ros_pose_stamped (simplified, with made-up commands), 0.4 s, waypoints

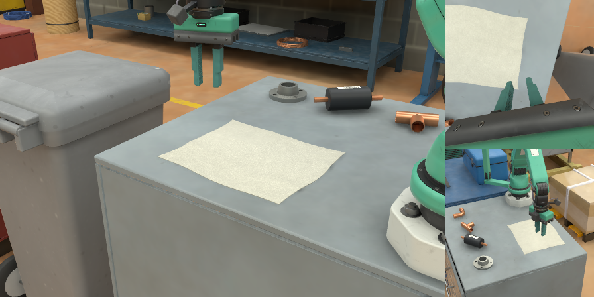R 416 274 1032, 0 0 -100, 46 89 0, 28. Camera -468 369 1310, 89 -12 -43, -14 -99 -1
pose: {position: {x: 0.4161, y: 0.2738, z: 1.0325}, orientation: {x: -0.238, y: -0.971, z: 0.001, w: 0.001}}
gripper: {position: 0.0276}

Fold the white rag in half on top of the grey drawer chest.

pose: {position: {x: 0.3977, y: 0.2908, z: 0.9851}, orientation: {x: -0.399, y: -0.917, z: 0.001, w: 0.001}}
